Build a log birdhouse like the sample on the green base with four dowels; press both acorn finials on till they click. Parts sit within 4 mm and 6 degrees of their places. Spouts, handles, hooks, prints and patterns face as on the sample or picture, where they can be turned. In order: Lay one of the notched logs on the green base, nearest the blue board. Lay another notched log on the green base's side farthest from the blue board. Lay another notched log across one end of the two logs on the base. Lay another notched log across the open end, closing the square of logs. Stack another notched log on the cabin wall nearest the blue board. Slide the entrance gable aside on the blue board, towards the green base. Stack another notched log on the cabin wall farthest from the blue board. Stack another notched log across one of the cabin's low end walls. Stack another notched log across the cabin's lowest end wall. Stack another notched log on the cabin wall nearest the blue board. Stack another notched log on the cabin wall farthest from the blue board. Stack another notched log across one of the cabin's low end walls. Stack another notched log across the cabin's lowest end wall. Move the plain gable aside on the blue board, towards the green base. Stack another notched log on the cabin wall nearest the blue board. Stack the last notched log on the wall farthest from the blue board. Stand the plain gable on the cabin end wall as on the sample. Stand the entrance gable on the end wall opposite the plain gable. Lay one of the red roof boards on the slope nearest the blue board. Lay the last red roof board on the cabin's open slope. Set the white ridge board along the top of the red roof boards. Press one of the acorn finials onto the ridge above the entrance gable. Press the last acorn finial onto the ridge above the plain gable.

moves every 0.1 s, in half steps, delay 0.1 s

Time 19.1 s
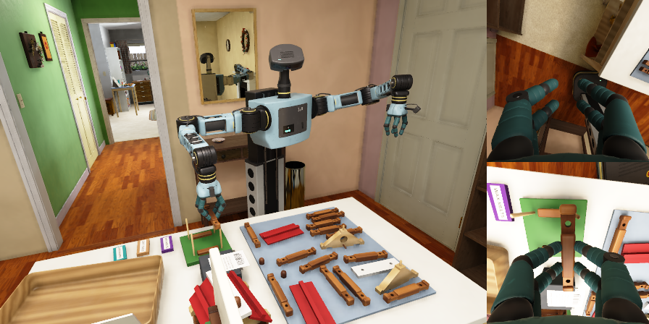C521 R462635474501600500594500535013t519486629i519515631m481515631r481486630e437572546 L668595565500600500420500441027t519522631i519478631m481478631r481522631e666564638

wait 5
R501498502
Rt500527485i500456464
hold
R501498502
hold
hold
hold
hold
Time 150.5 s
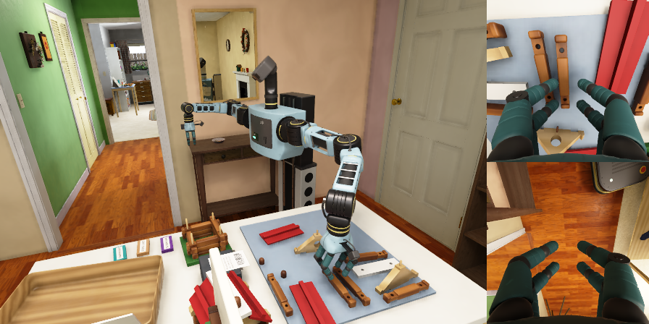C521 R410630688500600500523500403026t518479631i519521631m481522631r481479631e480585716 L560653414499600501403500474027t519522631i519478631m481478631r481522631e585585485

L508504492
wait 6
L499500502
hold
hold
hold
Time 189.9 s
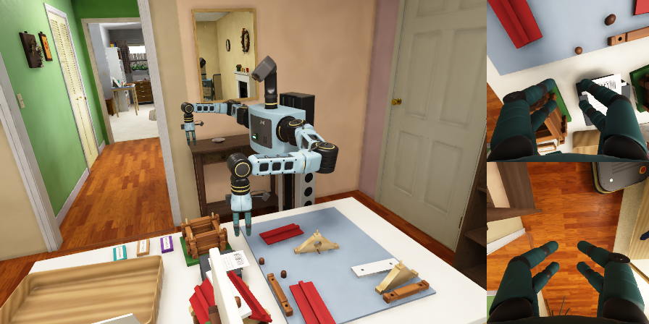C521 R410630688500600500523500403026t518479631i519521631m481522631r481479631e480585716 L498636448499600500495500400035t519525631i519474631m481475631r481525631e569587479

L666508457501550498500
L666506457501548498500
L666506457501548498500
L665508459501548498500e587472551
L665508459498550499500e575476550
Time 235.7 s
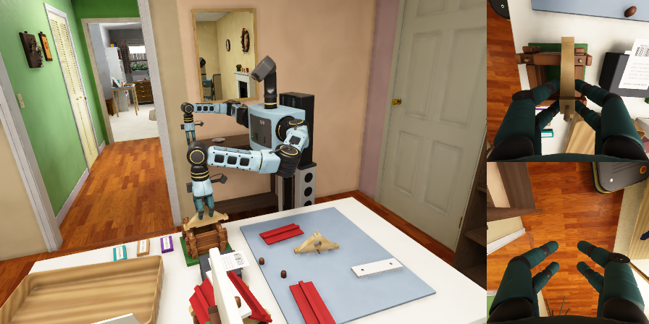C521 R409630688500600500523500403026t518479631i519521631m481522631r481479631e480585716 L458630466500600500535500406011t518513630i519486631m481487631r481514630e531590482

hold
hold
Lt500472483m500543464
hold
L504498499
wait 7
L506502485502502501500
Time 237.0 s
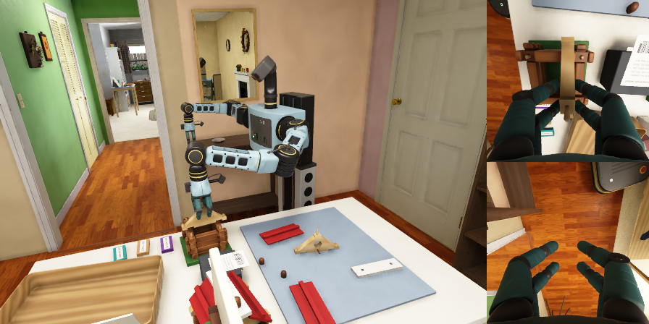C521 R410630688500600500523500403026t518479631i519521631m481522631r481479631e480585716 L457630466500600500535500406011t518513630i519486631m481487631r481514630e531590482

L511504474503502503500
L514506464505502504500
L514510464505502504500
L511512474
L506516485
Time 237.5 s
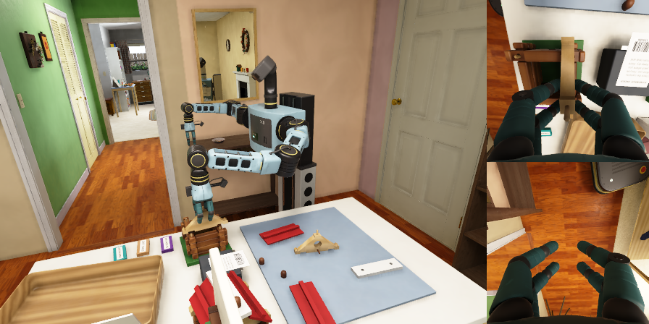C521 R410630688500600500523500403026t518479631i519521631m481522631r481479631e480585716 L459631460498600503533503406011t518513630i519486631m481487631r481514630e532591482

L504518495
L502520499
L502520499
L502518499
hold
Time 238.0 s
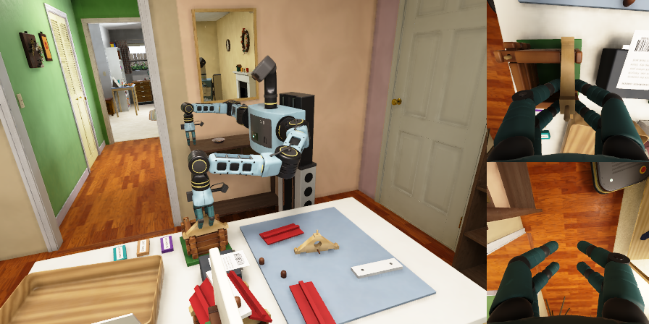C521 R410630688500600500523500403026t518479631i519521631m481522631r481479631e480585716 L459635460498600503533503406011t518513630i519486631m481487631r481514630e532592482

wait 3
Lt500485493i500526486m500526486r500475487
Lt500501500i500500501m500501500r500501500
L504502501t500502500i500498500m500498500r500502500
Lt500503500i500496500m500496500r500504500
Lt500506500i500493499m500492499r500506500
Lt500507501i500493500m500491500r500507501
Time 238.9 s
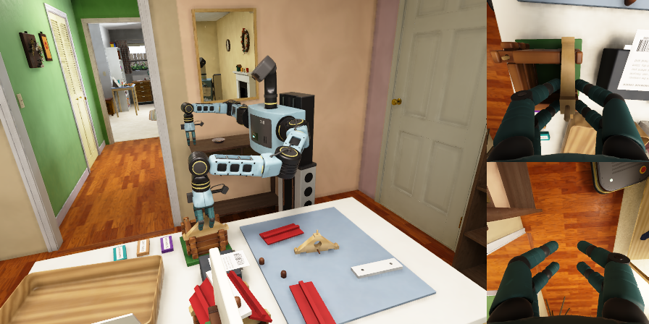C521 R410630688500600500523500403026t518479631i519521631m481522631r481479631e480585716 L459636460498600503533503406018t518517630i519483631m481483631r481518630e532592482

Lt500505501i500495500m500494500r500504501
Lm500498500
hold
hold
L502490499
L502474499
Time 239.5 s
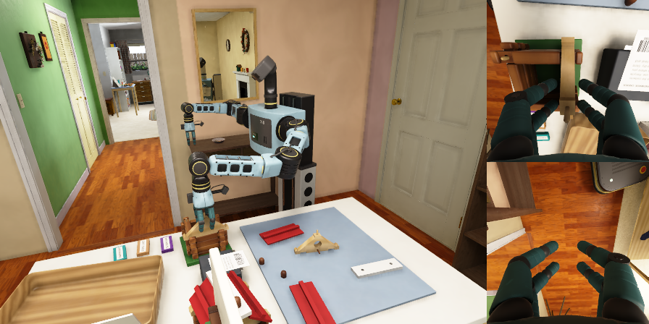C521 R410630688500600500523500403026t518479631i519521631m481522631r481479631e480585716 L459636460498600503533503406030t518523631i519477631m481477631r481523631e533592482

L504440499
L508402500
L539396501500504500500
L589426500501506498500
L636470496499510498500
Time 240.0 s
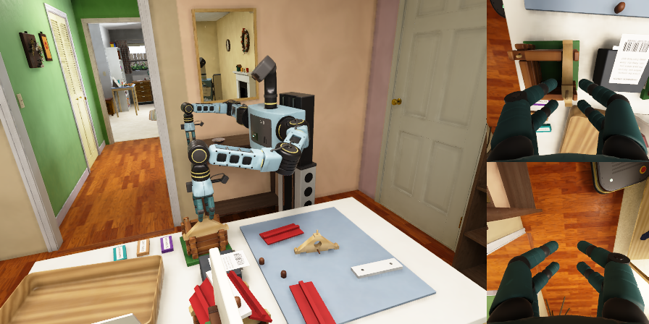C521 R409630688500600500523500403026t518479631i519521631m481522631r481479631e480585716 L462622460498600502532503405030t518523631i519477631m481477631r481523631e536587480

L666508494499510498500
L678530496499512498500
L679540498501512498500
L679542500501512498500
L679544500501512496500
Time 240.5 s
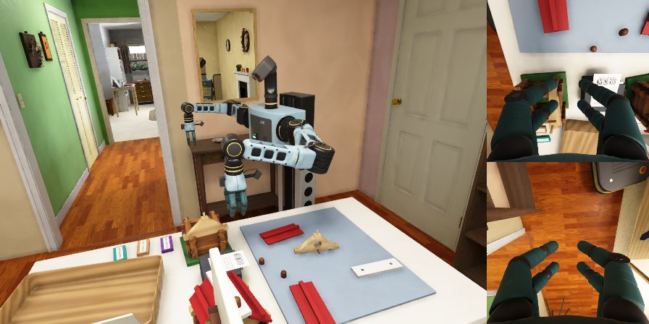C521 R410630688500600500523500403026t518479631i519521631m481522631r481479631e480585716 L497625458498600501525501403030t518523631i519477631m481477631r481523631e570586479

L679544500501512496500
L679544498501512496500e643446577
L677542499501512498500
L673542498501510498500
L662540499501510498500
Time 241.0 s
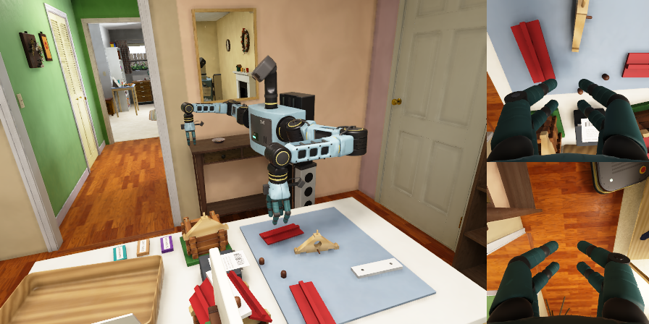C521 R410630688500600500523500403026t518479631i519521631m481522631r481479631e480585716 L529633457500600500517501401030t518523631i519477631m481477631r481523631e599575495

L641534500499508498500
L612526500499508498500e552480566
L581518500
L550512499
hold
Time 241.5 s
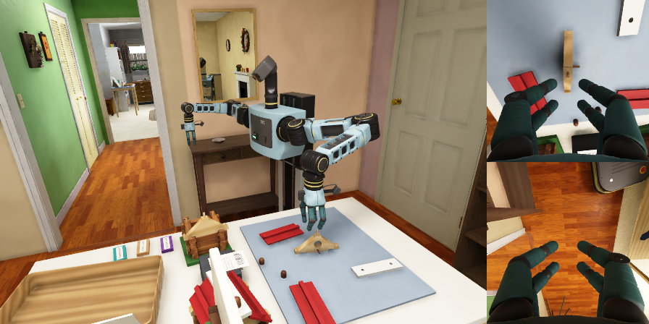C521 R410630688500600500523500403026t518479631i519521631m481522631r481479631e480585716 L553639457500600500512500401030t518523631i519477631m481477631r481523631e610571507

hold
L504500501500500500500
hold
hold
hold
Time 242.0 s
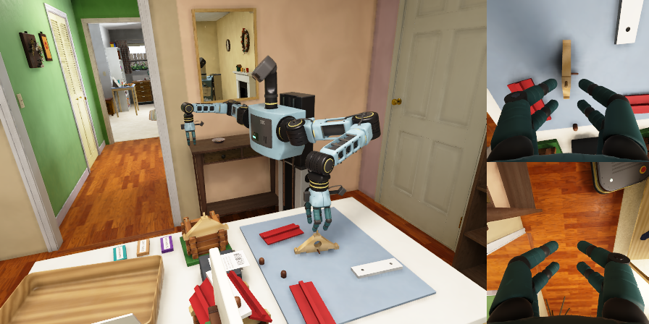C521 R410630688500600500523500403026t518479631i519521631m481522631r481479631e480585716 L555640457500600500512500401030t518523631i519477631m481477631r481523631e610571508

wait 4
L500500500
hold
hold
L501516502
L501534504
L503554505
L503566503
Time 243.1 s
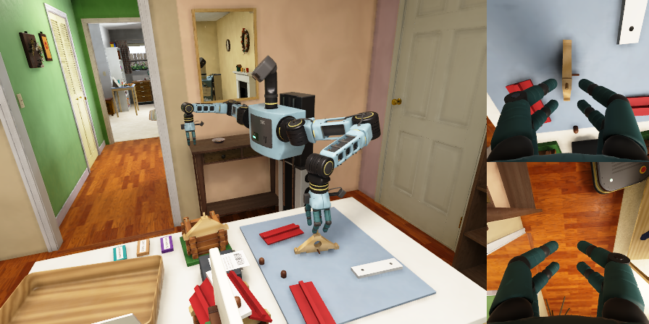C521 R410630688500600500523500403026t518479631i519521631m481522631r481479631e480585716 L555645457500600500512500401030t518523631i519477631m481477631r481523631e610571507

L501566502
L501560502
L502548501
L502538501
hold
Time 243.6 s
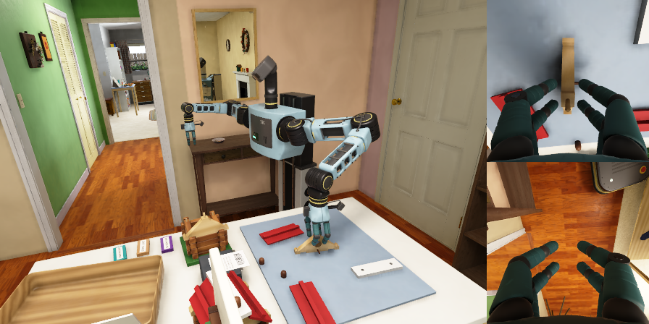C521 R410630688500600500523500403026t518479631i519521631m481522631r481479631e480585716 L555656458500600500512500401030t518523631i519477631m481477631r481523631e608571505

L502512501
hold
hold
hold
Lt500495500i500504500m500505500r500494500
hold
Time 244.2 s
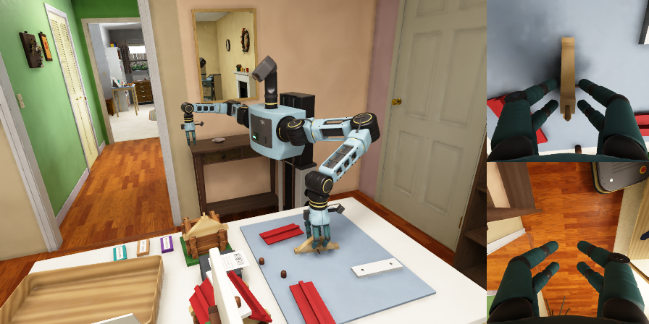C521 R410630688500600500523500403026t518479631i519521631m481522631r481479631e480585716 L555657458500600500512500401029t518522631i519477631m481478631r481522631e608572504

Lt500495500i500504500
Lt500495500i500504500m500505500r500494500
Lt500495500i500504500m500504500r500494500
Lt500495500i500504500m500504500r500494500
Lt501500500i500502500m500499500r500500499
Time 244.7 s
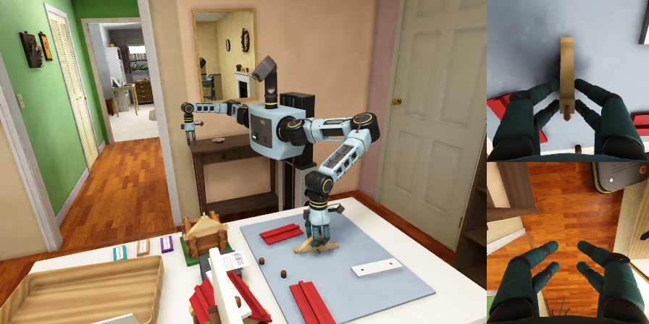C521 R410630688500600500523500403026t518479631i519521631m481522631r481479631e480585716 L555657458500600500512500401016t518515631i519482631m481483631r481515632e608572504

Lt500489495i500518492m500519492r500481491
Lt500477487i500535479m500536478r500465477
Lt500469480i500544466m500545465r500456464
Li500543467m500544466r500457465
Lt500471482r500457466
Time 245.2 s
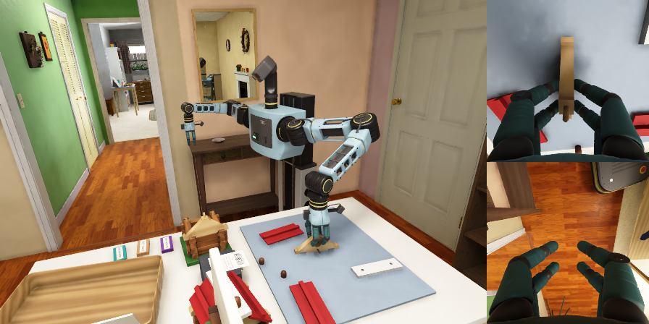C521 R410630688500600500523500403026t518479631i519521631m481522631r481479631e480585716 L555657458500600500512500401011t519512629i519485630m481485630r481512630e608572504

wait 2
L500496500502502501500
L499484502e507508506
L493468502500506500500e508504508
L471452507500524500500
L447442510500544500500
L421442515500564500500
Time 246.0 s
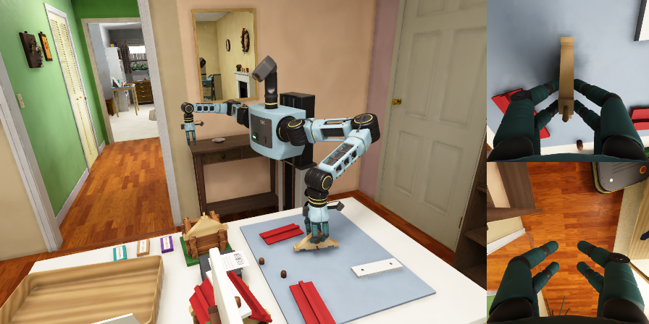C521 R410630688500600500523500403026t518479631i519521631m481522631r481479631e480585716 L553652458500600500505500400011t519512629i519485630m481485630r481512630e608572504

L408444518500576500500
L401446520499582502500
L398446522499584502500
L397446521499584502500
L397446519500584500500
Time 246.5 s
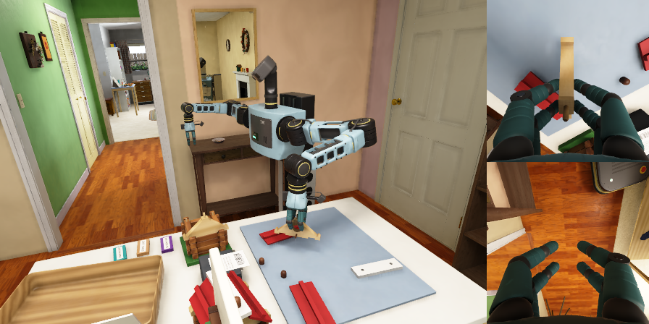C521 R410630688500600500523500403026t518479631i519521631m481522631r481479631e480585716 L534641462500600500453500412011t519512629i519485630m481485630r481512630e600575496

L397446519500584500500
L398448522500584500500
L398446522501584502500
L398446522501584502500
L398446522499584502500
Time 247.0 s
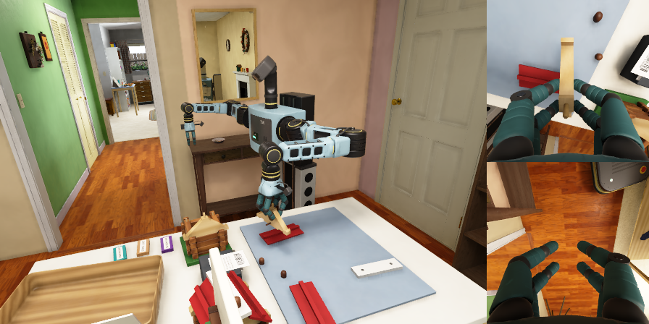C521 R410630688500600500523500403026t518479631i519521631m481522631r481479631e480585716 L513630466500600500412500452011t519512629i519485630m481485630r481512630e585581485

L398446522499584502500
L398446522499584502500t500472483i500543466m500544465r500458467e391520466
L398446522499584502500e389514473
L398448522500584500500e385504480
L398448522498584501500
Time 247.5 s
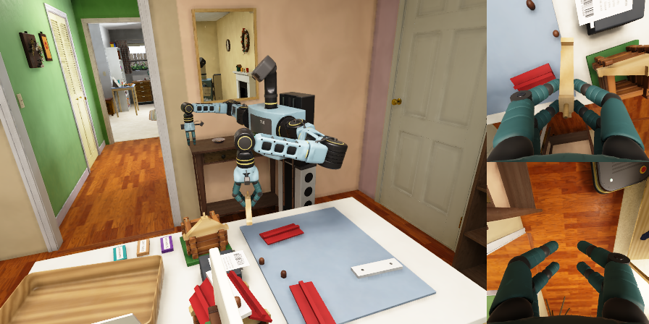C521 R410630688500600500523500403026t518479631i519521631m481522631r481479631e480585716 L493619470500600501400500509011t519512629i519485630m481485630r481512630e563586478

L398452522499584502500
Re498500501 L398458522499584502500e395472504
L398472522499584502500e402466510
L401490520498584501500e406470515
L405528519498580501500
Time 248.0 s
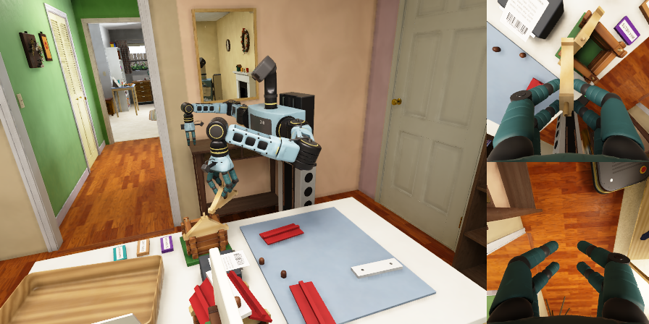C521 R410630688500600500523500403026t518479631i519521631m481522631r481479631e480585716 L472611474500600501422499563011t519512629i519485630m481485630r481512630e542581479

L412566517498574501500
L425586515499562502500
L443590511499550502500
L460572508499536502500
L476552506499524504500
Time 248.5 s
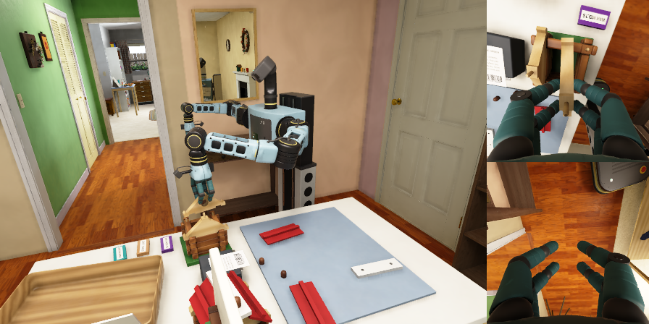C521 R409630688500600500523500403026t518479631i519521631m481522631r481479631e480585716 L455624477501600500458500591011t519512629i519485630m481485630r481512630e530585482

L489530501
hold
hold
hold
L502500501
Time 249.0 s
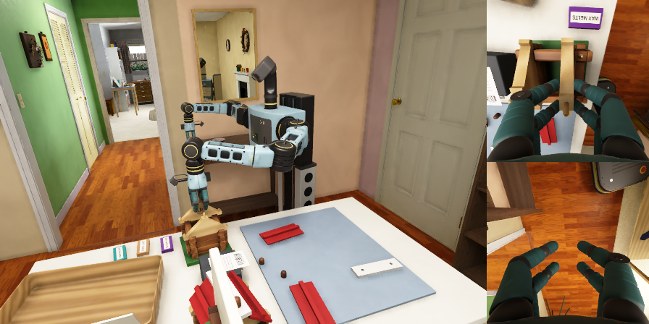C521 R410630688500600500523500403026t518479631i519521631m481522631r481479631e480585716 L453629478499600500466500594011t519512629i519485630m481485630r481512630e529586483

hold
hold
hold
hold
Lt499473484i501543466
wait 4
L504498499
hold
hold
hold
L499498512501500498500
L493500525499500498500
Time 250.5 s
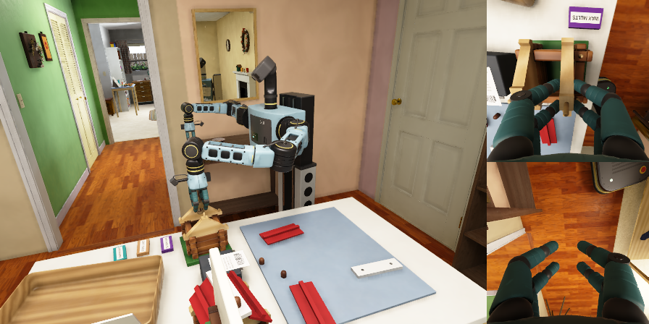C521 R410630688500600500523500403026t518479631i519521631m481522631r481479631e480585716 L453629478499600500465500594011t518512629i519485630m481485630r481512630e529586483

L488502534
L488504534
L493508525498500499500
L498514514
L500518506i501543465m501544464r501458468
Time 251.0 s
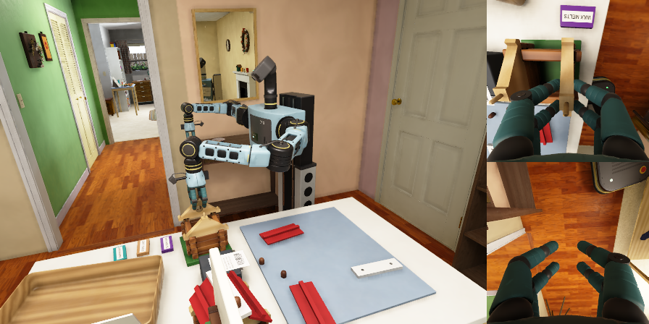C521 R409630688500600500523500403026t518479631i519521631m481522631r481479631e480585716 L451630484500600499466501594011t518512629i519485630m481485630r481512630e526587484

L501520502
L502518501
L504516499
L504510499
hold
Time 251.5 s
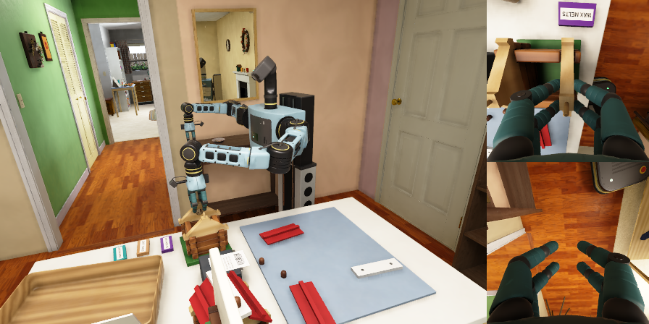C521 R409630688500600500523500403026t518479631i519521631m481522631r481479631e480585716 L451634484501600499466501594011t518512629i519485630m481485630r481512630e527588484

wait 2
L502500501t500479489i501536476m501537475r501466478
Lt500492497i500514494m500514494r500487494
Lt500501500i500499500m500499500r500501500
Lt500503500i500497500m500497500r500503500
Lt500505500i500495500m500495500r500505500
L502500499t500507500i500494500m500494500r500508500
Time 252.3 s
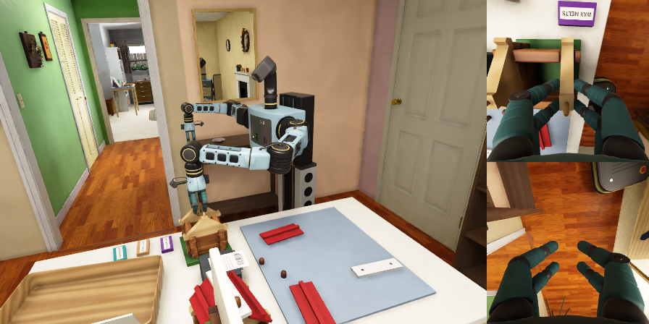C521 R410630688500600500523500403026t518479631i519521631m481522631r481479631e480585716 L451634484500600499466501594017t518515630i519482630m481482631r481515631e527588484

Lt500507501
Li500498500m500498500
Lt500502501
hold
L502496499
L502484499
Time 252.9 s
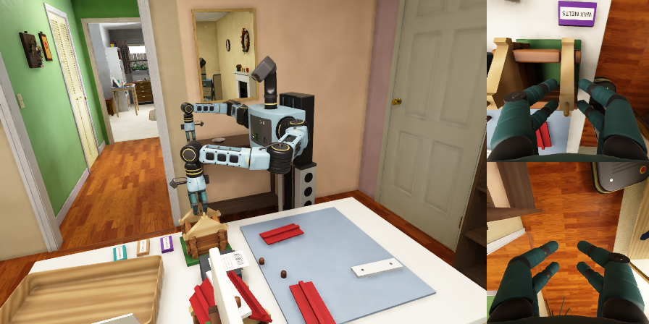C521 R410630688500600500523500403026t518479631i519521631m481522631r481479631e480585716 L451634484500600499466501594030t518523631i519477630m481477631r481523631e527588484

L502466501
L504434501
L509410505
L525408513
L543424524502500501500
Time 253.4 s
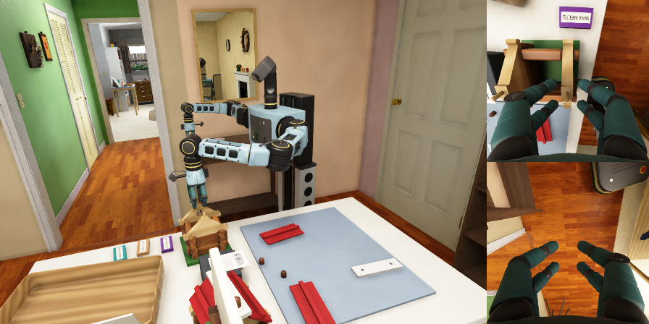C521 R409630688500600500523500403026t518479631i519521631m481522631r481479631e480585716 L451624484500600499466501594030t518523631i519477630m481477631r481523631e526584484

L547450526
L540472521e530484490
L525486513502500499500
hold
hold
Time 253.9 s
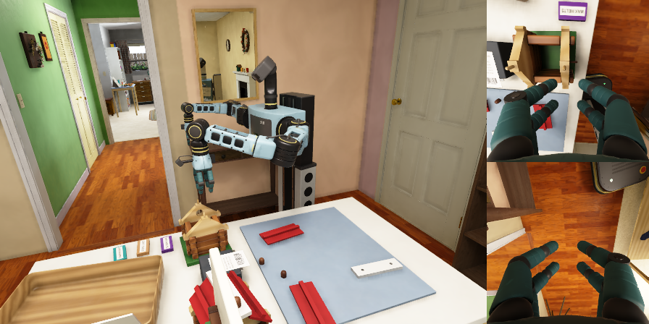C521 R410630688500600500523500403026t518479631i519521631m481522631r481479631e480586716 L458616488500600499466500594030t518523631i519477630m481477631r481523631e531581482

hold
L504500499
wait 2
B501500499
B508499494
B520498485
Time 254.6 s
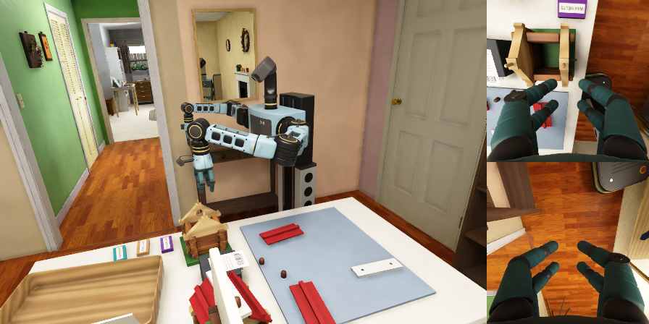C521 R410630689500600500522500402026t518479631i519521631m481522631r481479631e479586716 L457615489500600500466500594030t518523631i519477630m481477631r481523631e530581481

B534497476
B542495469
B545495467
B541495470
B531497478
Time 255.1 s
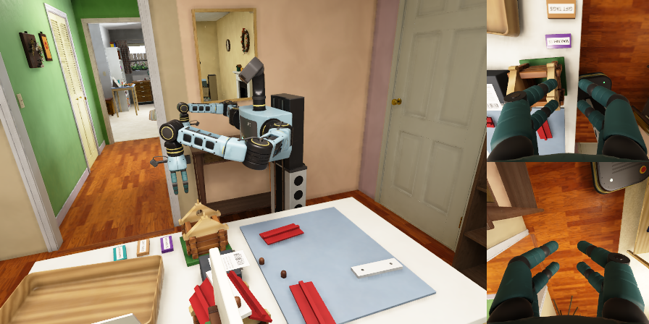C521 R399631694501600500513500401026t518479631i519521631m481522631r481479631e472586715 L427616490501600500475500597030t518523631i519477630m481477631r481523631e497581476

B517498487
B508500492
B513503488
B524507478
B531508472
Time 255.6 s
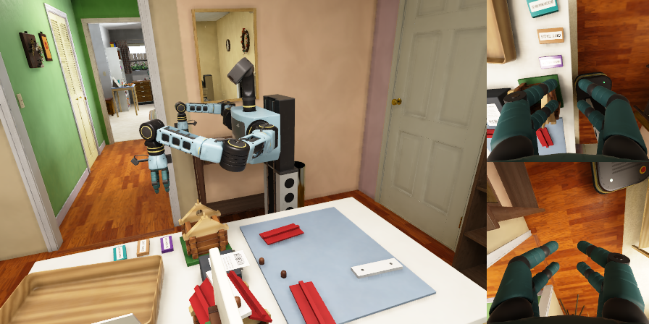C521 R398630698499600500507500400026t518479631i519521631m481522631r481479631e470586713 L415614493499600500481500598030t518523631i519477630m481477631r481523631e481581473

B528507476
B516503487
hold
hold
hold
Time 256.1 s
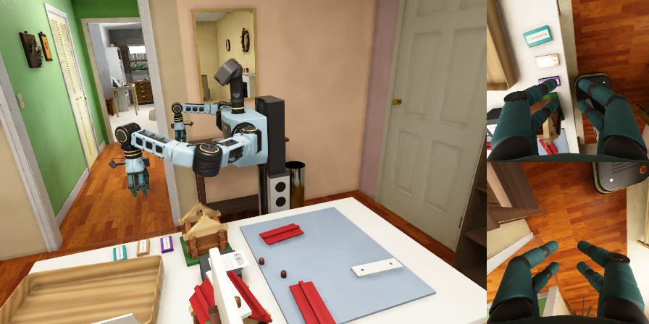C521 R394630698500600500501500400026t518479631i519521631m481522631r481479631e470586711 L398616493501600500486500599030t518523631i519477630m481477631r481523631e470581470

hold
hold
hold
hold
hold
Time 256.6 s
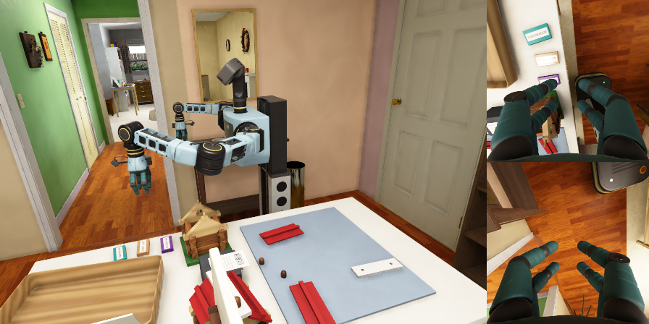C521 R394631698501600500501500400026t518479631i519521631m481522631r481479631e469586711 L398616493501600500486500599030t518523631i519477630m481477631r481523631e469581471

hold
hold
hold
hold
hold
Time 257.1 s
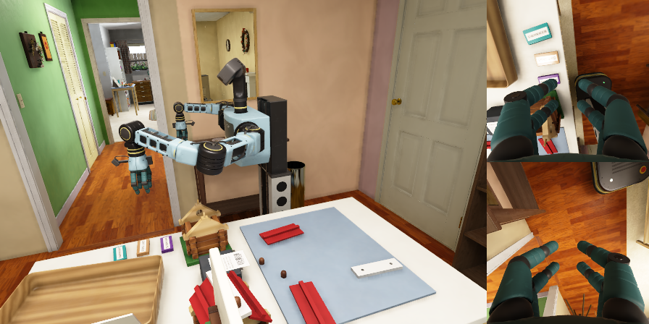C521 R394630698500600500501500400026t518479631i519521631m481522631r481479631e469586711 L399616493500600500486500599030t518523631i519477630m481477631r481523631e469581471

L517500490500496500500t500499500m500501500r500499500
L533500478500490500500t500492498i500510497m500511497r500489497
L564502456500478500500t500497500i500503500m500503500r500497500
L595502435500468500500t500492498i500512497m500512497r500488497
L621504417500460500500t500501500i500497501m500498501r500502501
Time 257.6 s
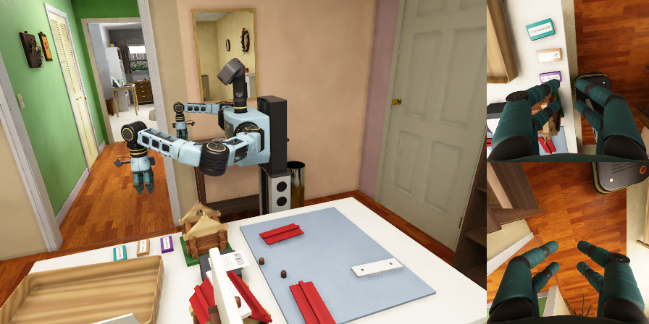C521 R394630699500600500501500400026t518479631i519521631m481522631r481479631e469586711 L405616489500600500479500598020t518518630i519482629m481483630r481517630e477582466

L635504409500456500500t500502501i500497502
L643506405500454500500
L645506403501452498500m500497501r500503501
L645506403501452498500
L646506401501452498500
